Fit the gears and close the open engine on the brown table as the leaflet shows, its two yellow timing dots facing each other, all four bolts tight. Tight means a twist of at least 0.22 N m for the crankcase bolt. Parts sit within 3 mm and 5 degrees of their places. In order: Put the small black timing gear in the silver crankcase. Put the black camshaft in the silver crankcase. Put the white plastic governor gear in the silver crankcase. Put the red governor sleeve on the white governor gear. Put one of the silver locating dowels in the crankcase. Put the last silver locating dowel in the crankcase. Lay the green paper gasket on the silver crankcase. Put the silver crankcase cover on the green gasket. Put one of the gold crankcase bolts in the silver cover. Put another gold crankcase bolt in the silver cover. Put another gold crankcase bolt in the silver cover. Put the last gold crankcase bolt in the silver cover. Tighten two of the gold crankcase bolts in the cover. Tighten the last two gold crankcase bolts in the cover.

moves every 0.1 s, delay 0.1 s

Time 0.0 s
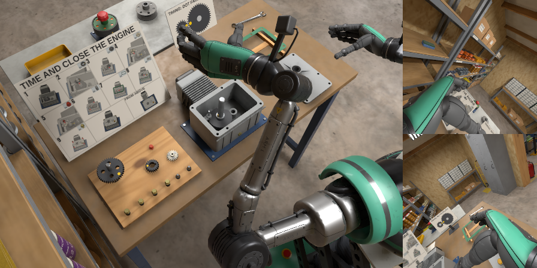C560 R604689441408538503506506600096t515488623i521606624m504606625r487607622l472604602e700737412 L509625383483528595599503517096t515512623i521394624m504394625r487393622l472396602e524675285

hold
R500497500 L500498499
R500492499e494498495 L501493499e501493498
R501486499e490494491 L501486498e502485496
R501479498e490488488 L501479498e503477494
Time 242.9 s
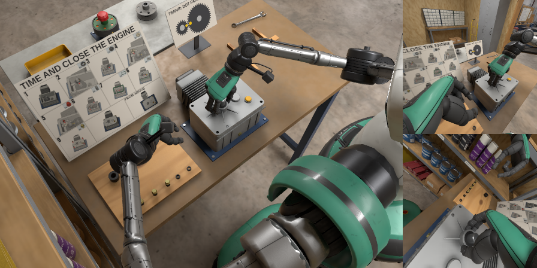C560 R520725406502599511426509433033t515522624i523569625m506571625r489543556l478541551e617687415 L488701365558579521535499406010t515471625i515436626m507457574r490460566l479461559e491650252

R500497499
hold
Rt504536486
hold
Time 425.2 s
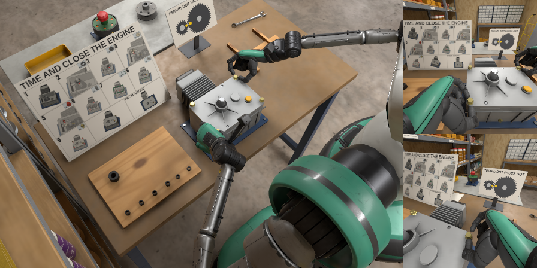C560 R532730438459582460430500571008t517531606i517565608m507545564r490542557l478541552e650670427 L517731384529582549586500449011t517472607i517435608m506456574r490460566l478461560e506690264

Rr500500502l500500502
Rr500500502
hold
Rr500500502l500500501
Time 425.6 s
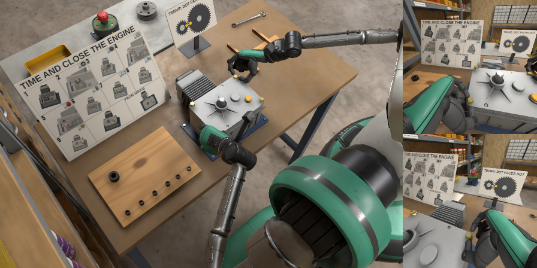C560 R532730438459582460430500571011t517529606i517565608m507544570r490541561l478540555e650670427 L517731384522582553592500461011t517472607i517434608m506456574r490460566l478461560e510695265

R500500500500501500500 L499502500499501500500
R500500499500508499500 L499502500499508500500
R500500498499516499500l501499501 L498502501499515500500
R500500498500520500500r500499500 L497502501500519499500
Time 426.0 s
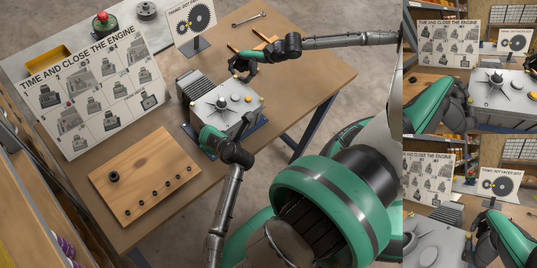C560 R532730438456582464438501578011t517529606i517565608m507544570r490541562l478540556e651672426 L517731384527582550588500452011t517472607i518435607m506456574r490460566l478461560e507692264

R500500498500521500500m500500501r500499501 L497502501500520499500
R500500499500521500500m500500503r500500502l500500502 L497502501500520499500i499498502
R499500499500519500500r500500502 L497502502499518500500
R499500500501512500500m500500502r500500502 L498502501499511500500
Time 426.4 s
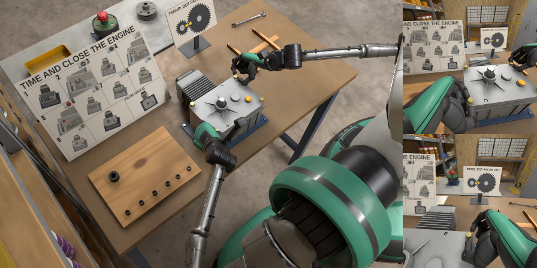C560 R532730438448582476460501592011t517529606i517565608m507544572r490540564l479539558e652678423 L517731384539582542574500433011t517472607i518435607m506456574r490460566l478461560e501685263

Rm500500502l500500501
R500500500500501500500r500500501 Li499497502
Rt500503500i500497500 Lt500497500i500502501
Rt501505500i501495500 Lt500495500i500504501
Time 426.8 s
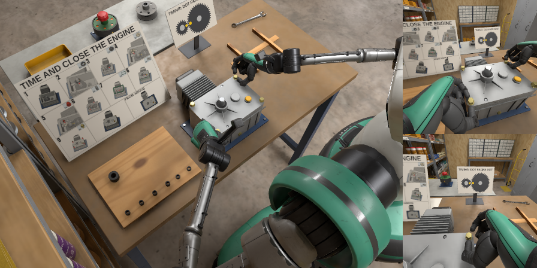C560 R532730438446582481467500594010t517529606i517565608m507543574r490540565l478539559e651681421 L517731384541582540570500428011t517472607i518435607m506456574r490460566l478461560e498682264

hold
Ri500495500 L500502500t500497500i501505500
Ri500495500 Lt500498500i501505500
Rt500501500i499500500 Lt500498500i501505500
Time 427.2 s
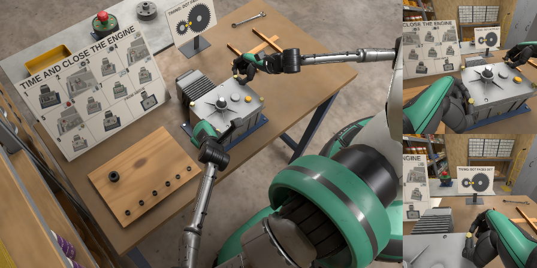C560 R532730438446582481467500594003t518533606i518560608m507543574r490540566l478539559e651681421 L516731384541582540570500428004t518467607i518440608m506456574r490460566l478461560e498682264

Rt500501499i501497498m500500499 Lt500498500i500499500
Rm500500498r500500499l501500499 Lt500498498i500504498m500500499
R500500500500501500500t500502498i501495498r500500498 L501502500500501499500m500500498r500500498l501500498
R500500499500506500500t500503499m500500498l500500498 L501502500500506499500i501505498
R500500499500511500500t501504499i501494498m500500498r499500498 L501502500500511500500i501504499m500500498r500499498
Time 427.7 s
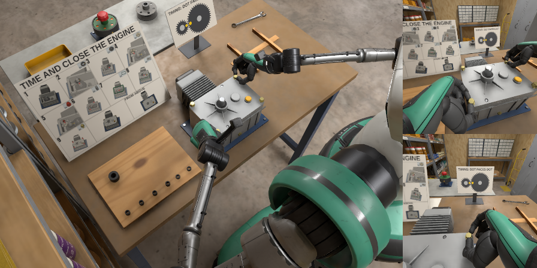C560 R532730439446582481468500595002t518534605i519559607m507544572r491540564l479540558e651681421 L516731384542582539569500427002t518466606i518441607m506456573r490460565l479461559e498682264

R500500498500514500500m500500497r499501498l500500498 L501502500500514500500t500498499l500499499
R500500498500514500500t501505498i501493497r500501498 L501502500500514500500i500504499r500499499
R499500498500514500500t501506498i501493497m500500498r500501498l500501498e490509496 L502502500499514500500t500497499i500505499m500500499r500500499l500500499
R499500498500514500500t501507497i501492496 L502502500499514500500m500500498r500500498l500500499
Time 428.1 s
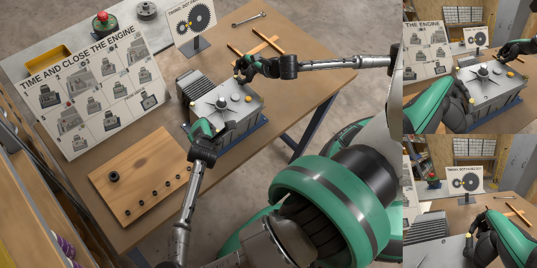C560 R532730439444582491486501599001t517534605i519558608m507544569r490541562l479540556e649685419 L516731384548582531555500416001t518465605i518442607m506456571r490459563l479460557e494677265

R499500498501514500500i501491496 L502502500500514499500t501496499i501506498
R499500498500514500500t503508497i502491495m500500499r500500499 L502502500500514499500l500500499
R499501498500514500500i502490494 L502502500500514500500t500495498i501506498m500500499
R499501498500515500500t503509496i502489494 L502502500499514500500t500494497i501507497r500500499l500500499
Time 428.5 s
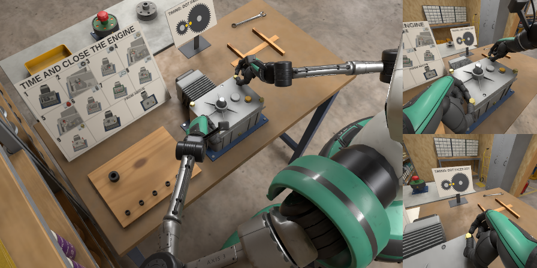C560 R532730439443582503505500600001t516535605i519558608m507544568r490541560l478541555e644688417 L516731384553582522538500407001t518465606i518442607m507456569r490459562l479460556e491674269

R499500499500515500500 L502502500499514500500i501508497m500500499
R498500499500514500500t503510496i502488493m500500499r500500499l501500499 L502502500500514500500t501493496i502508496m500500499
R498500499500514500500e481506495 L502502500500514500500i502509496m500500499r499499499l501499499
R498500499500515500500t504511495i503487492m500501499r500501499 L502502500500515499500t501492496m500500499
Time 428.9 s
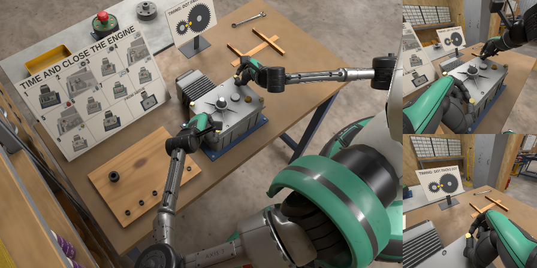C560 R532730439445582514525500597001t516535605i518558608m507544567r490541560l479541554e639692414 L516731385556582511520500402001t518465605i519441607m507456568r490459561l478460555e489673272

R497500499500515500500 L503501500500515499500i502510495m500500499r500499499
R497500499500513500500t503513494i503486491m500500499r500501499l500500499 L503501500500513500500
R497500500501508500500 L503501499500509500500t501490495i501513494m500500499r500500499l500500499
hold
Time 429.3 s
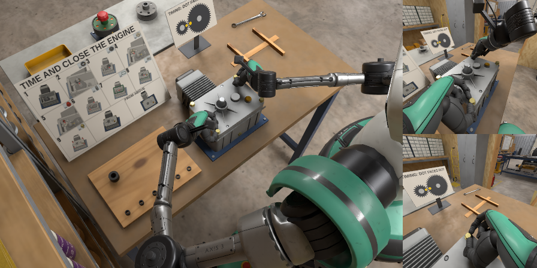C560 R533730439448582525543500590001t517535605i519558608m507544566r490542559l479541553e631695411 L516731385557582501501500400001t517464605i520441608m507456567r490458560l479459554e489676278

Rt504514493i503484490m500500499r500500499 Lt502489495i501514493m500500499r500500499
Lt502488493i503514492r500499499l500500499
Rt503515492i503484489m500501498r500500499l500501499
Lt502487493i502515491m500499499r500499499
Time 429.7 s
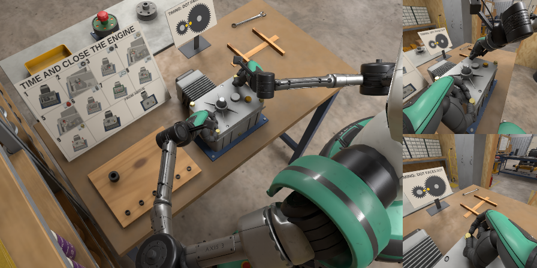C560 R533730439449582525544500590001t517535606i518558608m507544565r490542558l478541553e631695410 L516731385557582500500500400001t517465606i518442608m507456566r490458559l478459553e489676278

R500500500t504517491i504483488r499501499 L500500500500500500500
Lt503485492i503516491m500500498r500500499
Rt504518490i504482487m500500499r500501499l500500499 Lt503485491i503517490l500499499
hold
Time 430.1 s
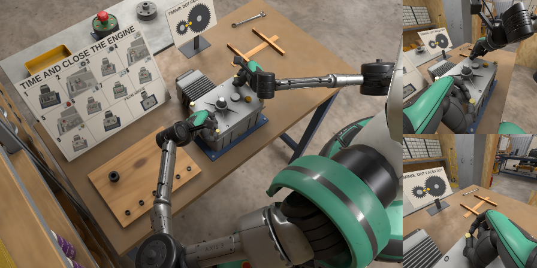C560 R533730439448582525544500590001t517535606i518558608m507545564r490543557l478542552e631695411 L516731385557582500500500400001t517465606i519442608m507456565r490458558l478459553e489676278

Lt503483490i503517489m500499499r499500499
R500500500 L500500500
Lt503482489i504518488r500499499l500500499
hold
hold
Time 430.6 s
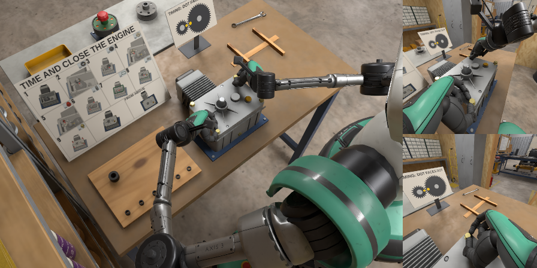C560 R533730439448582525544500590001t518535606i518558608m507545563r490543557l478541551e631695411 L516731385557582500500500400001t517465606i518442608m507455563r490457557l478458551e489676278

Rt502512494i502487492 Lt502488493i503512493
Rt501503499i501497499 Lt501497499i501503499
Rt499499500i497501500 Lt500501500i498500499
Rt500498500i494502500 Lt500502500i495499499
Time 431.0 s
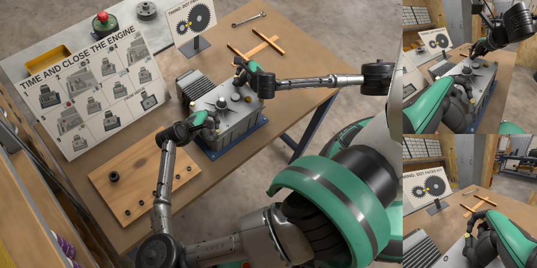C560 R533730439448582525544500590001t518535606i524557609m507545563r490543557l478541551e631695411 L515731385557582500500500400001t517464606i524442609m507455563r490457556l478458551e489676278

R500500500t500497500i498503500 Lt500503501i498498500
Rt500497500 Lt500504501i499497500
Rt500495501i499506499m500499503r500499502l500499501 Lt500506501i498493500m500501503r500501502l500500501
Rt500497500m500499507r500497504l501499504 Lt500507501m500501506r500501504l500501503
